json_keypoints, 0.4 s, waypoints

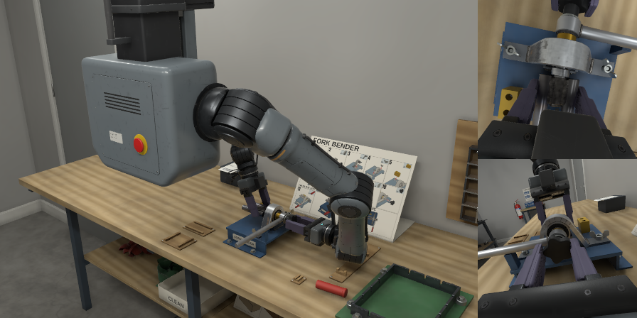R 462 -80 85, -1 100 0, 100 1 -4, 40. L 462 57 90, 0 -38 -92, -100 -1 0, 59. Base. Camera -702 -908 818, 70 63 -34, 67 -75 -3
{"right": {"points": [463.5, -200.1, 84.6, 432.0, -80.4, 85.8, 492.3, -79.7, 83.5]}, "left": {"points": [461.5, 102.6, 200.4, 422.4, 56.4, 89.4, 501.6, 56.9, 89.6]}, "base": [0.0, 0.0, 0.000]}

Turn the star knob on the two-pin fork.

{"right": {"points": [464.5, -200.2, 86.6, 450.2, -80.4, 109.4, 478.6, -80.1, 65.5]}, "left": {"points": [461.9, 102.5, 202.5, 428.6, 56.6, 91.5, 496.0, 56.7, 91.7]}, "base": [-0.1, 0.0, 0.000]}
